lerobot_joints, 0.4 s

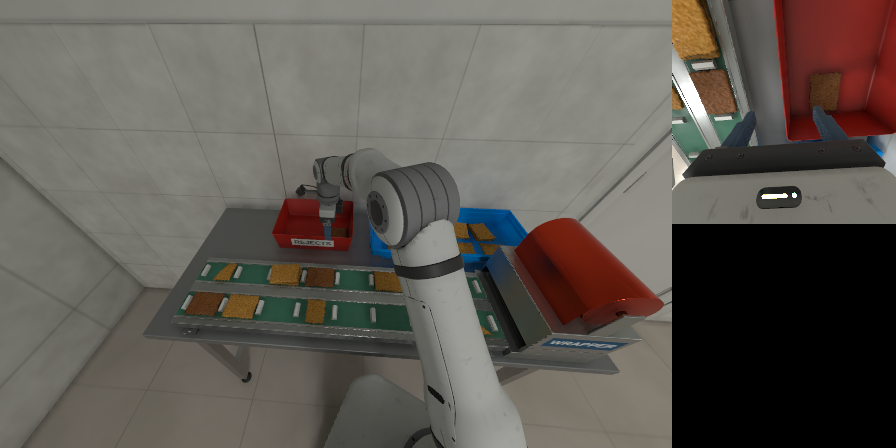R joints -50 41 77 0 63 114, 469 485 139, 0 0 -100, 90 43 0, 82. Torso joints 490. Base. Head 29 44. Camera -5 190 686, 63 36 -69, 49 -87 0
{"j1.pos": -49.8, "j2.pos": 40.7, "j3.pos": 76.8, "j4.pos": 0.2, "j5.pos": 62.7, "j6.pos": 114.4, "grip.pos": 75, "t1.pos": 490.2, "forward.pos": 0.0, "left.pos": 0.0, "turn_left.pos": 0.0, "pan.pos": 29.4, "tilt.pos": 43.6}

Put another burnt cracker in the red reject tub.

{"j1.pos": -54.6, "j2.pos": 33.1, "j3.pos": 96.0, "j4.pos": 0.4, "j5.pos": 51.3, "j6.pos": 119.1, "grip.pos": 75, "t1.pos": 490.2, "forward.pos": 0.2, "left.pos": 0.0, "turn_left.pos": 0.0, "pan.pos": 29.4, "tilt.pos": 43.6}
